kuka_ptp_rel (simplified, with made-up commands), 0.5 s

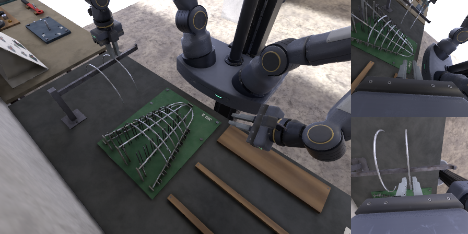R joints 12 9 -3 107 -22 60 85, 384 -350 197, 0 0 -100, -100 0 0, 15. L joints 72 29 57 110 12 69 -84, 358 209 211, -7 -85 -51, -87 -20 45, 13. Torso joints 575. Base. Camera 720 299 684, -43 -40 -81, -66 75 -1

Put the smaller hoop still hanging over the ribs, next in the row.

R: PTP_REL {A1 0.81, A2 2.32, A3 -0.78, A4 1.95, A5 -0.64, A6 -4.52, A7 0.28}
